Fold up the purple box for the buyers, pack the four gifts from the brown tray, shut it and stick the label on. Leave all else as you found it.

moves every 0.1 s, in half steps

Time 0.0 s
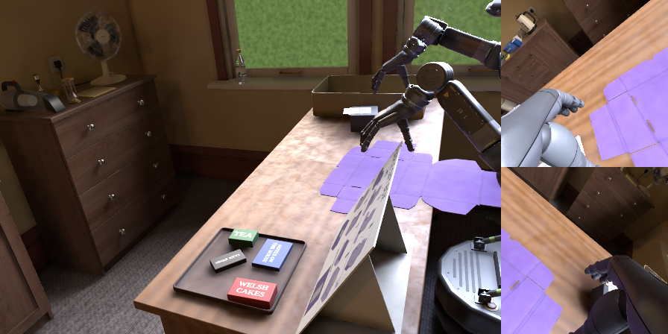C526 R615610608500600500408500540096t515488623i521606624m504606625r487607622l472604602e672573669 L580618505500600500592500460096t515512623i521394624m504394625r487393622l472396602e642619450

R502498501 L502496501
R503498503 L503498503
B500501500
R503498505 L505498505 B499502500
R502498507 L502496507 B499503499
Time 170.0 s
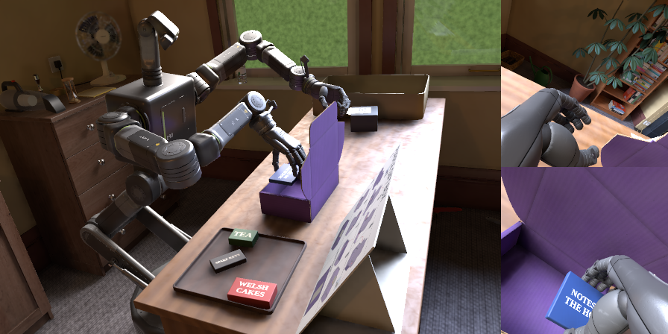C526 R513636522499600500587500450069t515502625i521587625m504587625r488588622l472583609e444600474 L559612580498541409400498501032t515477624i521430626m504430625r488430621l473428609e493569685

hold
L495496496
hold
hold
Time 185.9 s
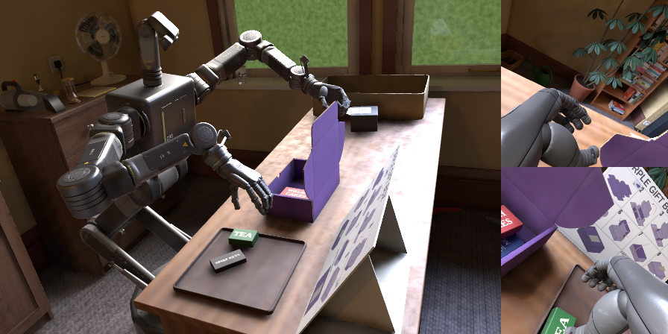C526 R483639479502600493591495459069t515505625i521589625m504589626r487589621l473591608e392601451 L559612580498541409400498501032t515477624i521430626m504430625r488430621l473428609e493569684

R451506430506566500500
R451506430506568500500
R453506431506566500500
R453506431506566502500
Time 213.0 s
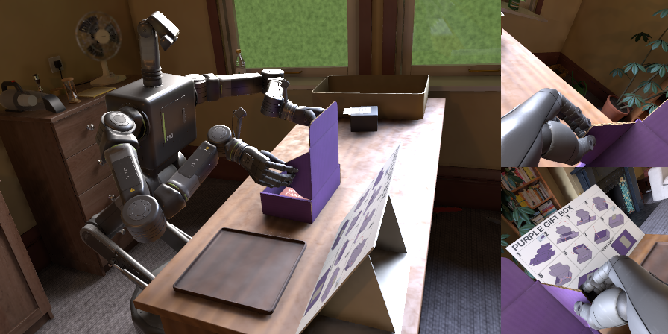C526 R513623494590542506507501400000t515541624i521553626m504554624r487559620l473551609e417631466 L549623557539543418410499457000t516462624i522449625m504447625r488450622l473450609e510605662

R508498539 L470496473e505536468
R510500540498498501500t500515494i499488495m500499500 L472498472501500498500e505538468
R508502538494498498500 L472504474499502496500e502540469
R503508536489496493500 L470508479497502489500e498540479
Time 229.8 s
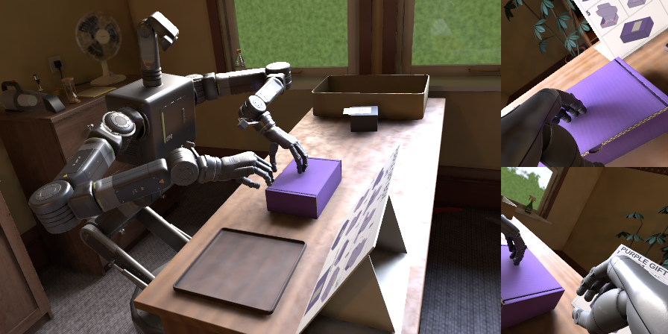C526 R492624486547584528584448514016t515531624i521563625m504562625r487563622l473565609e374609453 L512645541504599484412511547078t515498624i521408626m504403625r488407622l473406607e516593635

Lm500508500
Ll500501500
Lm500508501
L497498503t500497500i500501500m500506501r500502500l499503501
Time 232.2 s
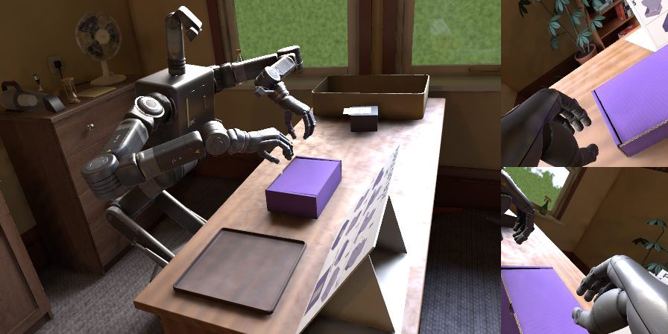C526 R507623519544586527585450519016t515531624i521563625m504562625r487563622l473565609e390610484 L527631574503599484412511547027t515474624i521433625m504432625r488432622l472430609e530584667

hold
hold
hold
hold
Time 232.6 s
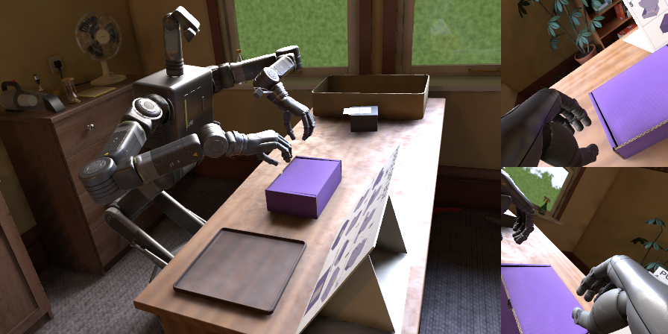C526 R506623517544585528585450519016t515531624i521563625m504562625r487563622l473565609e390610483 L526631572504599485412511547027t515474624i521433625m504432625r488432622l472430609e529584667

hold
hold
hold
hold
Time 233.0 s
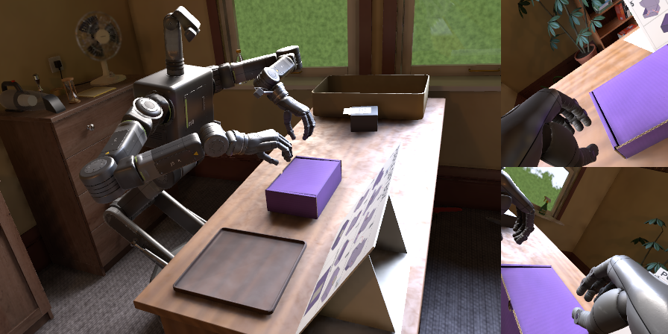C526 R506623517544585527585450519016t515531624i521563625m504562625r487563622l473565609e390610484 L526631573504599484412511547027t515474624i521433625m504432625r488432622l472430609e529584667

L517494536507528504500
L535492568516554509500
L549488586520568510500
L548486584520570510500
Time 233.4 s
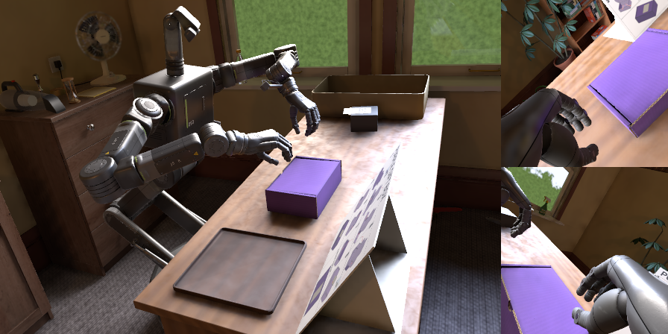C526 R506623518544585527585450519016t515531624i521563625m504562625r487563622l473565609e390610484 L532630584496600494430501571027t515474624i521433625m504432625r488432622l472430609e528585683

L546486581518570509500
L544488581518570509500
L542490580520570510500
L540490580520572510500
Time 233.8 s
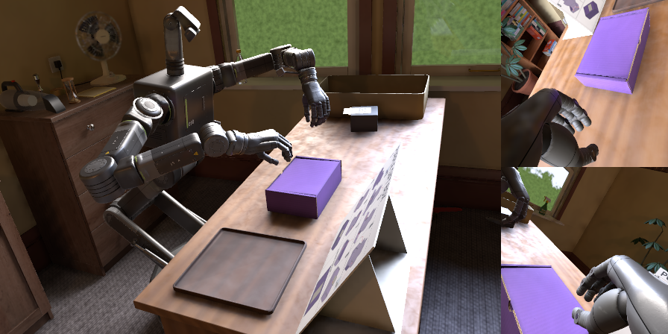C526 R506623518544585527585450519016t515531624i521563625m504562625r487563622l473565609e390610484 L541628600490599511471486595027t515474624i521433625m504432625r488432622l472430609e524587694

L538488581520572501500e500498500
L538490581521570493500e501494498
L538488581520570489500e498488501
L537490583520572489500
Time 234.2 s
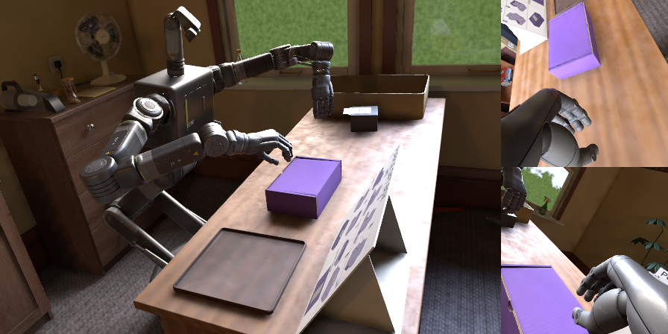C526 R506623518544585527585450519016t515531624i521563625m504562625r487563622l473565609e390610484 L549626615499597526513474596027t515474624i521433625m504432625r488432622l472430609e524586695

L537488585520572487500
L537492585522570487500
L539492585522570487500
L537498583520570487500
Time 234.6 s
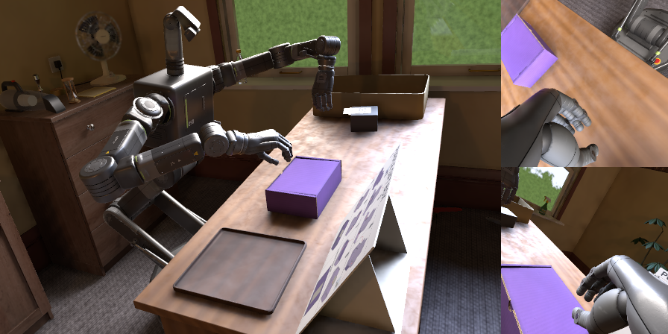C526 R506623518544585527585450519016t515531624i521563625m504562625r487563622l473565609e390609484 L558624635525591534557458570027t515474624i521433625m504432625r488432622l472430609e523585696

L537504585513570483500
L534510586508570479500e475504553
L535516591504570478500e465508567
L536518589502570478500e461512568
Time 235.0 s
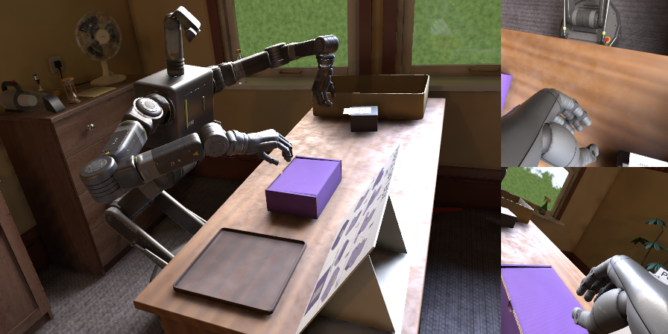C526 R506623518544585527585450519016t515531624i521563625m504562625r487563622l473565609e390610484 L567626652551583522576445533027t515474624i521433625m504432625r488432622l472430609e519586706

L538520589502570478500
L538520587502570478500
L538520587502570478500
L537522583502564478500
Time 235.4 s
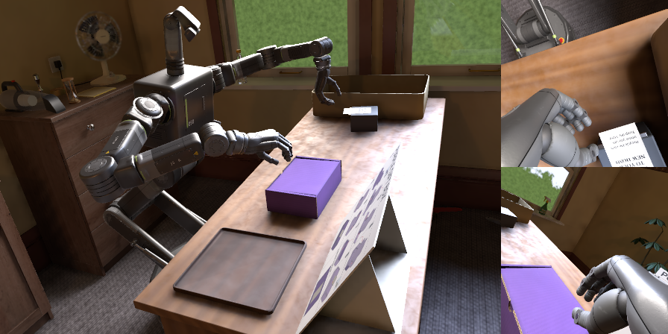C526 R506623518544585527585450519016t515531624i521563625m504562625r487563622l473565609e390610484 L576630668567574492574433495027t515474624i521433625m504432625r488432622l472430609e509590720

L524540554502542486500
L511556520502518494500
L504566499
L505564497
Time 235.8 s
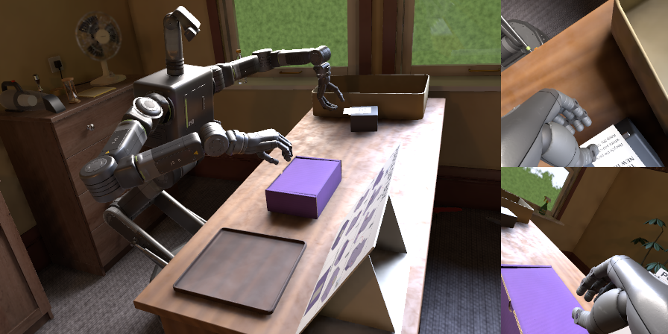C526 R506623518544585527585450519016t515531624i521563625m504562625r487563622l473565609e390610484 L580641675569570480567428481027t515474624i521433625m504432625r488432622l472430609e504594725

L502538499
L498514499
hold
hold
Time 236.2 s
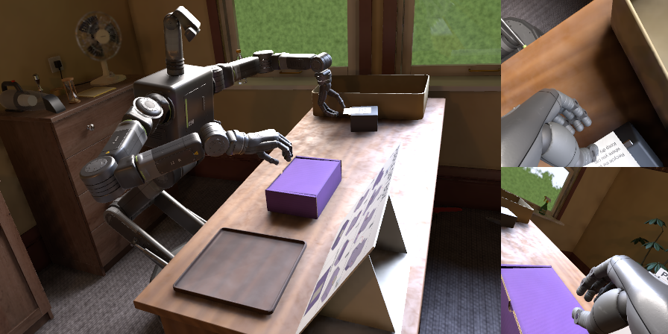C526 R506623518544585527585450519016t515531624i521563625m504562625r487563622l473565609e390610484 L580646675569570480567428481027t515474624i521433625m504432625r488432622l472430609e505595724

hold
hold
L498496499
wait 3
L510498494
L521498491
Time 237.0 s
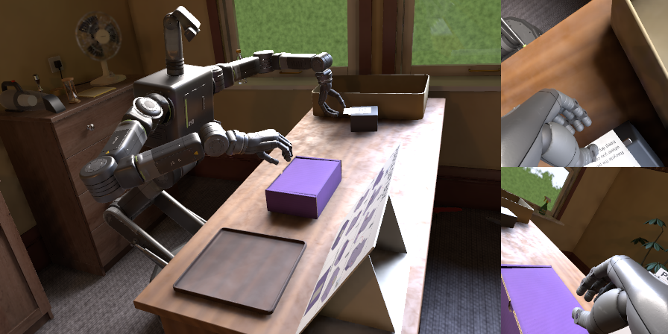C526 R506623518544585527585450519016t515531624i521563625m504562625r487563622l473565609e390610484 L581646674569570480567428481027t515474624i521433625m504432625r488432622l472430609e505595724

L529498491500498500500e523492477
L527498493
L516496494
L505498497
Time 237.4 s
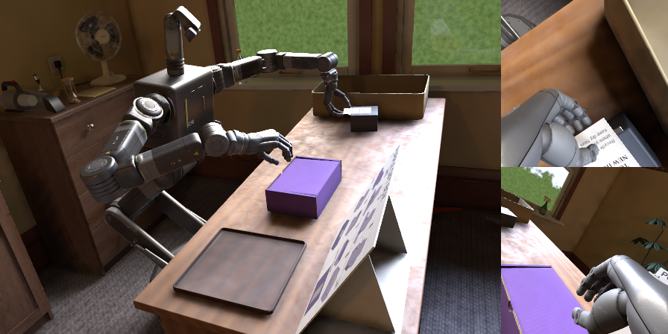C526 R507623518544585527585450519016t515531624i521563625m504562625r487563622l473565609e390610484 L586646673569570481567428481027t515474624i521433625m504432625r488432622l472430609e509594720

hold
hold
Lt500498500i500503500m500502500r500503500l500503500
Lt500496500i500505500m500504500r500505500l500505500
Li500505500m500504500r500506500l500505500
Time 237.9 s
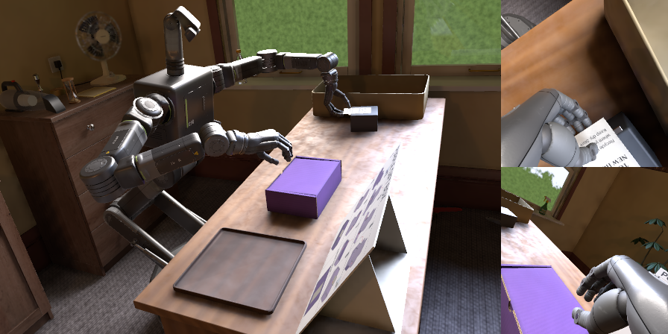C526 R506623518544585527585450519016t515531624i521563625m504562625r487563622l473565609e390610484 L586646673569570481567428482021t515472624i521436626m504435625r488436622l472433609e509594720

Lt500496500i500505500m500504500r500506500l500505500
Lt500497500i500505500m500504500r500506500l500505500
Lt500497500i500506500m500504500r500506500l500505500
Lt500497500i500506500m500504500r500506500l500506500
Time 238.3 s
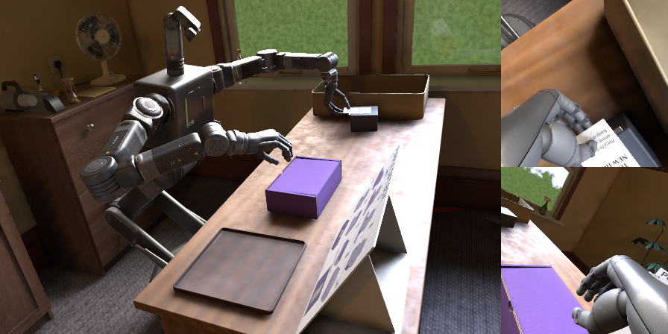C526 R506623518544585527585450519016t515531624i521563625m504562625r487563622l473565609e390610484 L586646673569570481567428482012t515468624i521442626m504440625r488443622l472439609e509594720

Lt500496500i500506500m500504500r500506500l500506500
Lt500496500i500506499m500504500r500505500l500506500
Lt500496500m500505500l500505500
Lt500496500i500503500m500505500
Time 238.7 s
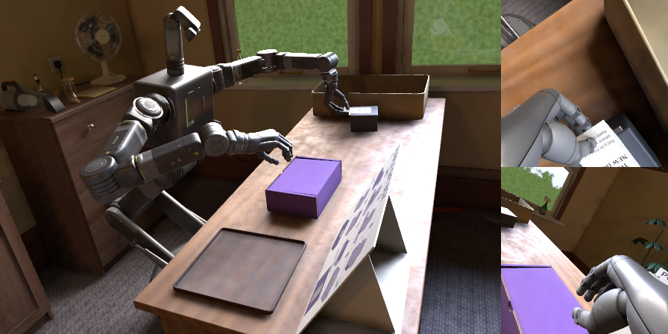C526 R506623518544585527585450519016t515531624i521563625m504562625r487563622l473565609e390610484 L586646673569570481567428482003t515464624i521448625m504445625r488448622l472446609e509594720

Lt500501500m500505500
Lt500497499i500501499m500500499r500503500l500503500
Lt501491497i500505497m500500499
Lt502483495i499506497m500501499
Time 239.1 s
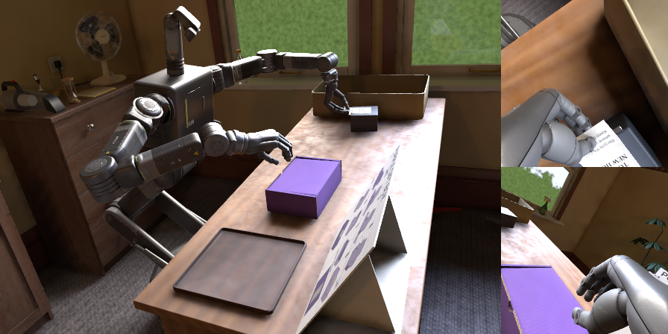C526 R506623518544585527585450519016t515531624i521563625m504562625r487563622l473565609e390610484 L586646673569570481567428482000t515463624i521448625m504447624r488451622l472449609e509594720

Lt502483494i499507497m500503499
Li499508497
L496500501i500510496r500501500l500501500
Lm500503499
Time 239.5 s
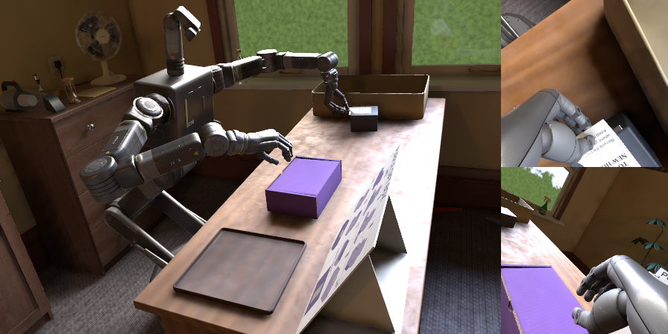C526 R506623518544585527585450519016t515531624i521563625m504562625r487563622l473565609e390610484 L587646673569569481567428482000t515461624i521449625m504448624r488452622l472450609e509594720

Lt501485495
hold
L496502501i498508497
Lm500503498
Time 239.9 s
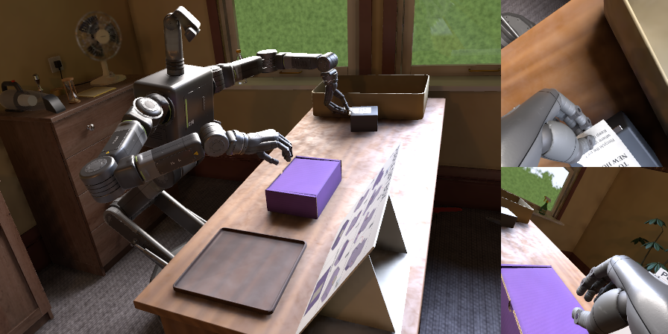C526 R506623518544585527585450519016t515531624i521563625m504562625r487563622l473565609e390610484 L586646673570569481567428482000t515461624i521449625m504448625r488452622l472450609e509594720

Lt501485494
hold
hold
hold
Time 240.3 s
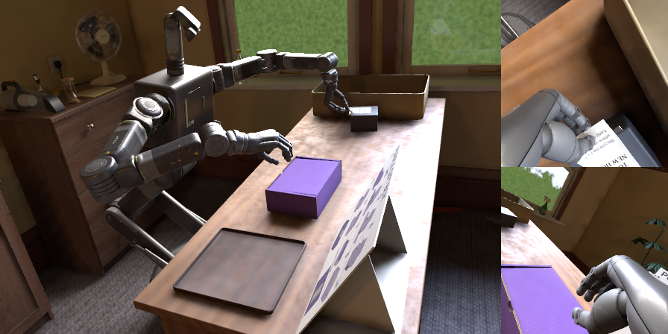C526 R506623518544585527585450519016t515531624i521563625m504562625r487563622l473565609e390610484 L586646673570569481567428482000t515461624i520449625m504448624r488452622l472450609e509594720

L498492499
L500482500
L502472499
L502468499
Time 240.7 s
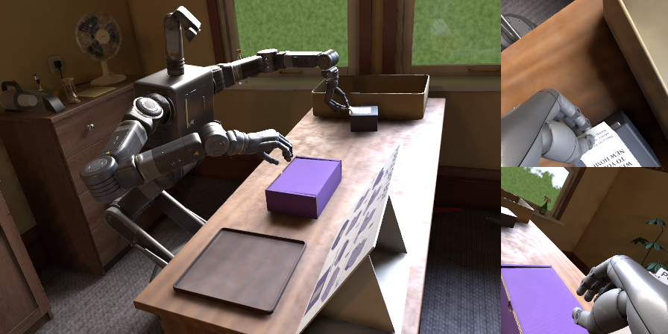C526 R507623518544585527585450519016t515531624i521563625m504562625r487563622l473565609e390610484 L587644673569570481567428482000t515460623i520449625m504448624r488452622l472450609e509593719

L505464497
L507464498
L509462498
L511462497
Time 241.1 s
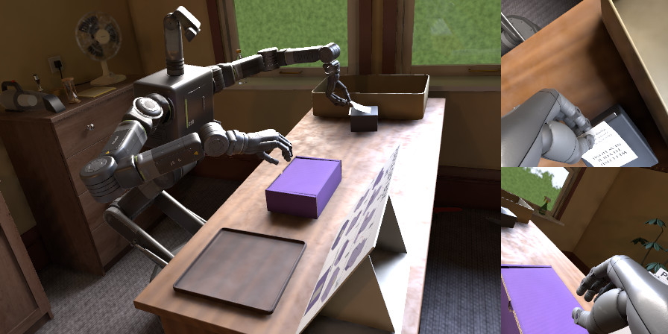C526 R506623518544585527585450519016t515531624i521563625m504562625r487563622l473565609e390610484 L589636672569570481567428481000t515460623i520449625m504448624r488452622l472450609e511592718

L512458495
L512452495i500508497m501504498
L513444497
L513438497
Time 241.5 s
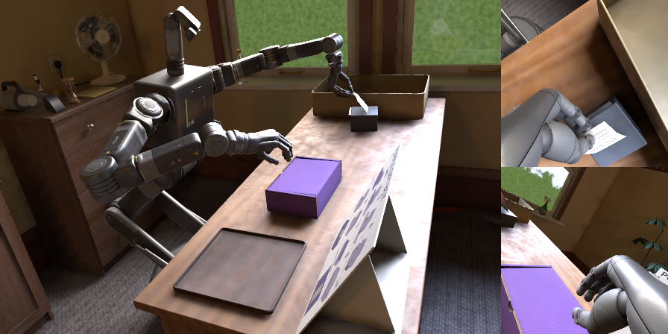C526 R506623518544585527585450519016t515531624i521563625m504562625r487563622l473565609e390610484 L592626671569570481567428482000t515460623i521450625m504448624r488452622l472450609e513589715

L511436497
L509440496
L505462497
L502482499
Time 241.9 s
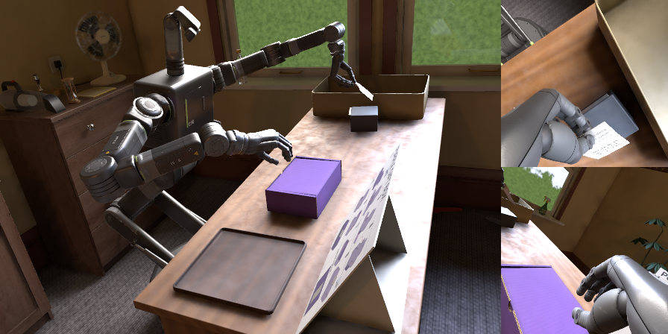C526 R506623518544585527585450519016t515531624i521563625m504562625r487563622l473565609e390610484 L594616670569570481567428481000t515460623i521450625m505448624r488452622l472450609e515586711

hold
hold
L472498457501502498500e501490498
L450496412501504498500
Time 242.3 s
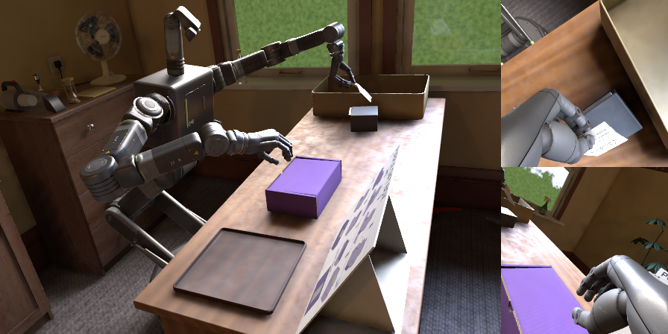C526 R507623518544585527585450519016t515531624i521563625m504562625r487563622l473565609e390610484 L593616668569570481567428481000t515460623i521450625m505448624r488452622l472450609e515585711

L434494384500506500500
L434496384499506502500
L435494389
L435494389498506499500e522486456
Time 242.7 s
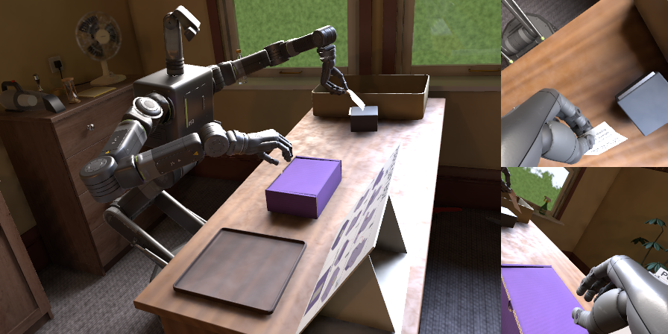C526 R506623518544585527585450519016t515531624i521563625m504562625r487563622l473565609e390609484 L578616642568570478566428479000t515460623i521450625m505448624r488452622l472450609e519584705

L437494389498506499500t500487495e525486447
L437494389500506500500e525484440
L435494389499506502500e525482430
L437496389500506500500
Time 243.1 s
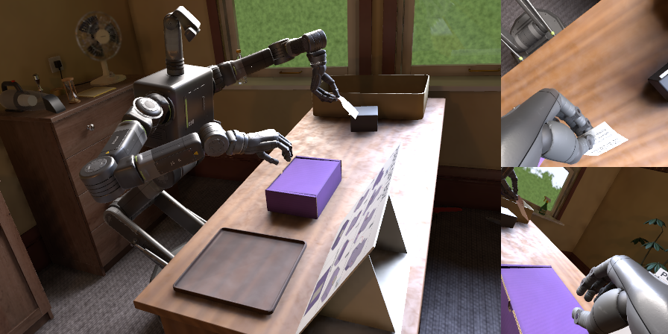C526 R506623518544585527585450519016t515531624i521563625m504562625r487563622l473565609e390609484 L565615619568570475565428476000t515460623i521450625m505448624r488452622l472450609e524580693

L436498391
L437498389500506500500
L436502391
R500498500498498501500 L438506392498506501500e508490409
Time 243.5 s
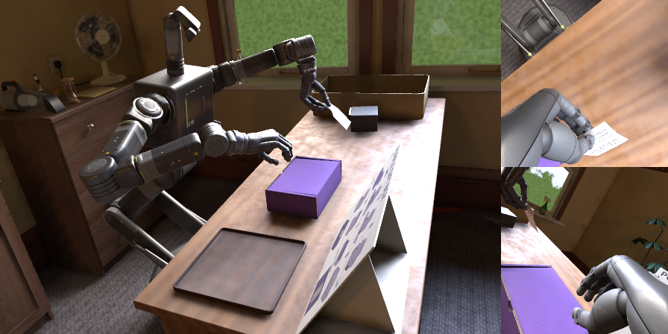C526 R506623517544585527585450519016t515531624i521563625m504562625r487563622l473565609e390610484 L553615596567570474564428474000t515460623i521450625m505448624r488452622l472450609e528578675

R508502488490484508500 L436512391498506499500e502488401
R518506474479470515500 L438512392498506499500e497492398
R524506467476460520500 L438514392500506500500e491498396
R524508467473458522500 L438514392e484500392
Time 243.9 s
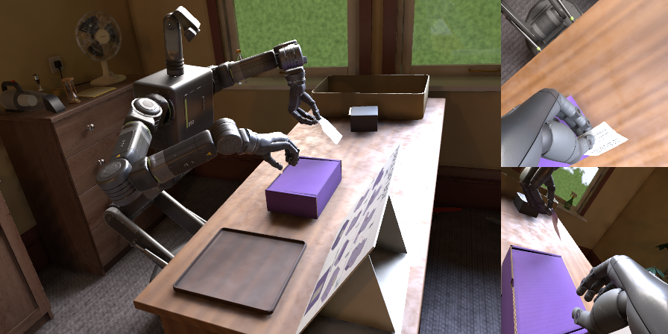C526 R509625512532592524584461539016t515531624i521563625m504562625r487563622l473565609e401612483 L542618576566570471564428472000t515460623i521450625m505448624r488452622l472450609e527577654

R523506469473460522500 L438512392498506499500e477500396
R521508468471460521500 L436512391498506499500e468502392
R521506468472460519500 L438512394498506499500m500505497e459502391
R521508468474460520500 L438512394498506499500
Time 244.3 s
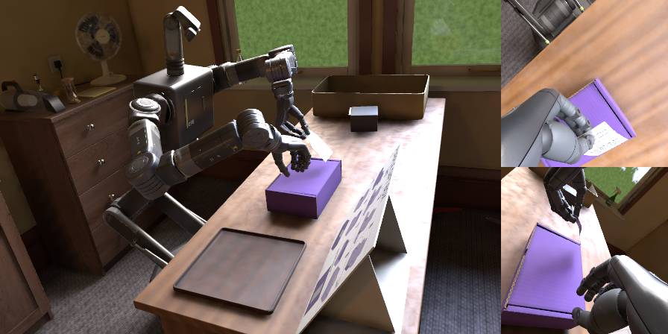C526 R513628504511599511570485570016t515531624i521563625m504562625r487563622l473565609e420611485 L528622550565570469562428469000t515460623i521450625m504449624r488452622l472450609e521577632

R521510468473460522500 L438512394498506499500
R520508472474462520500 L441510399500506500500
R511504484482476512500 L461506437
R504498495492490506500 L483500479498502499500
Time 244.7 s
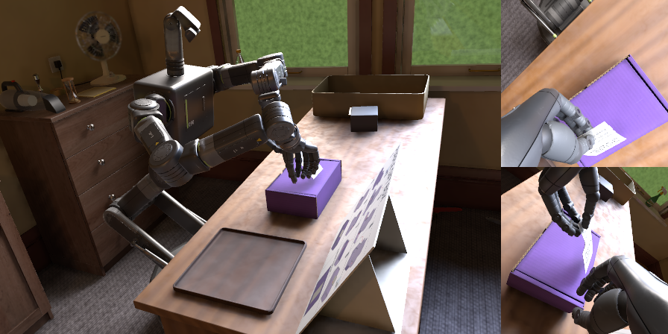C526 R516630498498600497554503584016t515531624i521563625m504562625r487563622l473565609e436605490 L518624533564570467562428467000t515460623i521450625m504449623r488452622l472450609e510579613

R498496501 L499496504
hold
hold
hold
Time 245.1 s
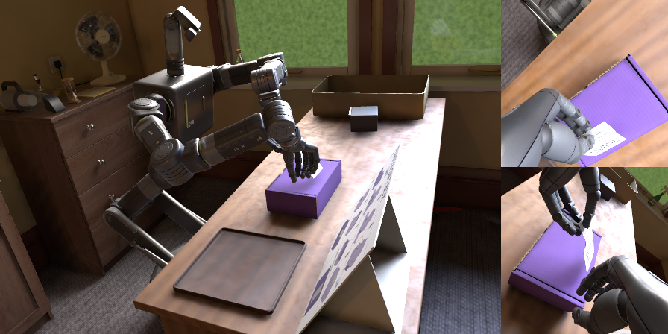C526 R516629498498600497554504584016t515531624i521563625m504562625r487563622l473565609e436605490 L518624533564569466561428468000t515460623i521450625m504449623r488452622l472450609e510579613

L499500504
R498498501
L501498504
hold
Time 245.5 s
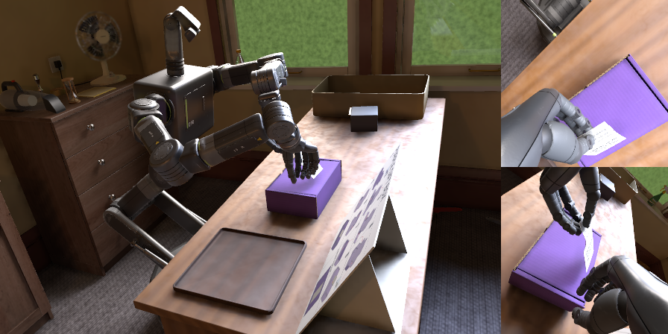C526 R516630498498600497554504584016t515531624i521563625m504562625r487563622l473565609e436605490 L518624533564569466561428468000t515460623i521450625m504449623r488452622l472450609e510579613

hold
hold
L500512500500502500500
L501526498
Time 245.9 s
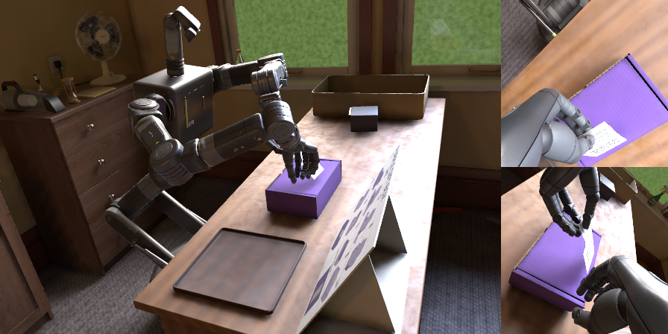C526 R516630498498600497554504584016t515531624i521563625m504562625r487563622l473565609e436605490 L519626533563569466561428467000t515460623i521450625m504449623r488452622l472450609e510579613

L500532500500502500500
R502500507 L498528501
R512506530 L492528508e504510501
R526514557 L487526511
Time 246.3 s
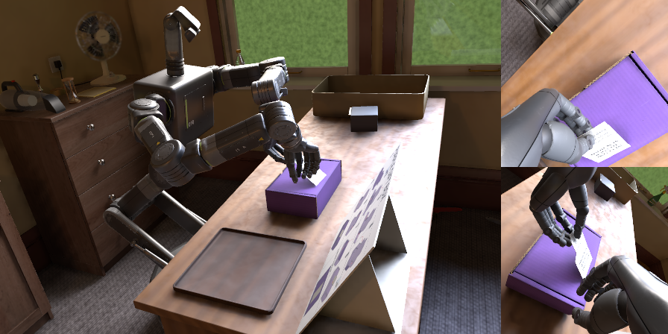C526 R517630500498600497554503584016t515531624i521563625m504562625r487563622l473565609e437606490 L518631533563569466561428467000t515460623i521450625m504449623r488452622l472450609e511583613

R532518571 L484524512
R534518572498502499500 L484526512
R533518569 L485528510
R533522569501502498500e526510518 L485526508
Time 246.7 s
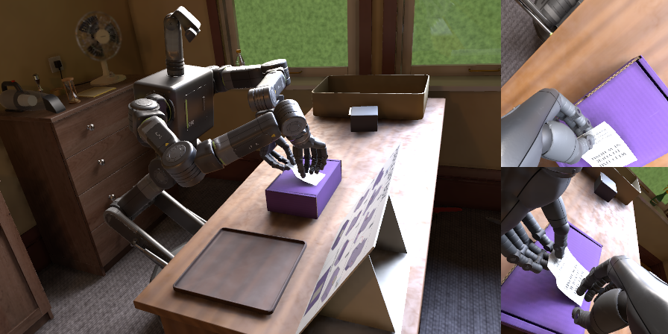C526 R525635515498600496555504584016t515531624i521563625m504562625r487563622l473565609e442609494 L515638535563569466561428467000t515460623i521450625m504449623r488452622l472450609e512585614

R526534555 L490514506
R517544538
R507538519
R500524506
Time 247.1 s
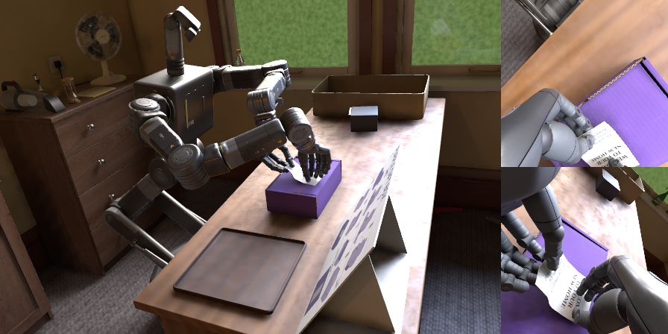C526 R528643522498600497555504583016t515531624i521563625m504562625r487563622l473565609e445612496 L514639535563569466561428467000t515460623i521450625m504449623r488452622l472450609e512586615

R499512502
R498510501
R498508501 L499498504
Rm500502501
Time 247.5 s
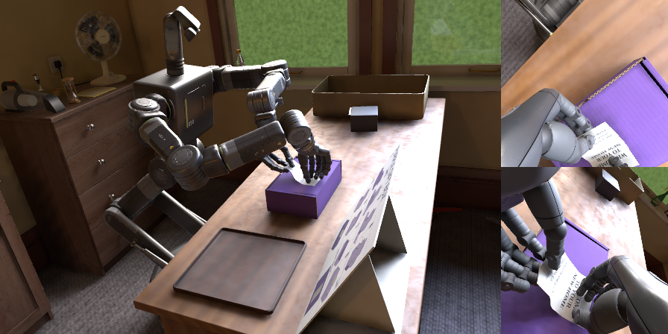C526 R528644522499600497555503583015t515531624i521562625m504561625r487563622l473565609e444613496 L514639535563569466561428467000t515460623i521450625m504449623r488452622l472450609e512586615

hold
Rm499502501
Ri500501501
Rm499503501
Rt501504499i500500501m500501500 Lt501493498i500504499m500502499
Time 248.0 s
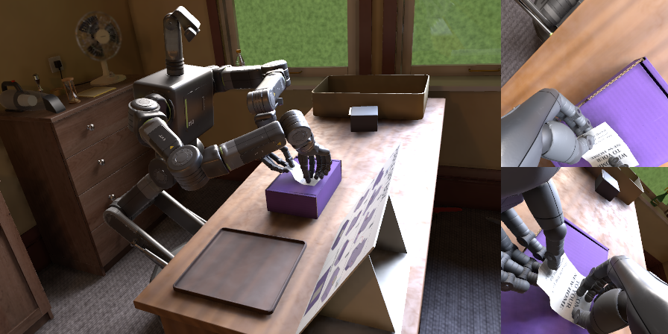C526 R528644522499600498555502583015t515531624i521561625m504561625r487563622l473565609e444613496 L514639535563569466561428467000t515460623i521450625m504449623r488452622l472450609e512586615

Rt500500501i500501501m500502501 L499496502t501500500i500501500m500501500
L501494502t500501500i500499500m500499500r500499500l500499500
Rm500500501 L501492502t500501500i500498500m500498500r500498500l500498500
Ri500502500 L501492502t500502500i500496500m500497500r500497500l500497500
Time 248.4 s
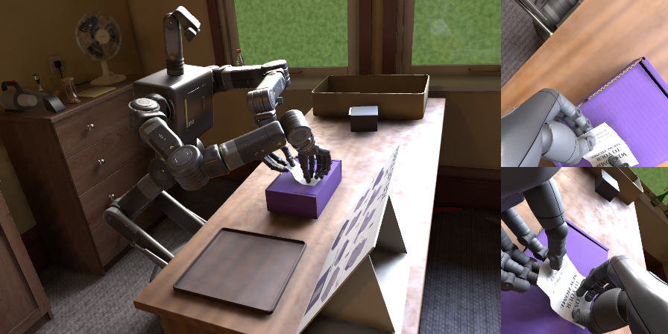C526 R529644522499600498555502583014t515532625i521561625m504562625r487563622l473565609e444613496 L514639535563569466561428467000t515462624i521449625m504447624r488452622l472450609e512586614

Rt500500499 L499492502t500502500i500496500m500497500r500496500l500496500
Rm501501500 L499490504t500509500i500486500m500491500r500486501l500489500
Ri500503500 L497488503t500512500i500481499m500490500r500482501l500482500
Ri500503501 L495488503t500510500i500481498m500487500r500487499
